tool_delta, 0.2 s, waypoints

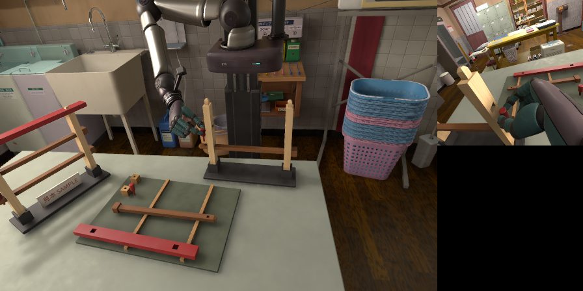R -94 428 732, 75 56 -35, -39 -5 -92, 0, tips 22 32 124, 22 59 125, 5 36 72, -10 40 66, -21 39 60. Base. Camera 590, -4 55 83, 100 8 0

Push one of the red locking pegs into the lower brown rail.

R499499503500500500499t500503499i500497500m500499501r500500500l500500500 B500500500
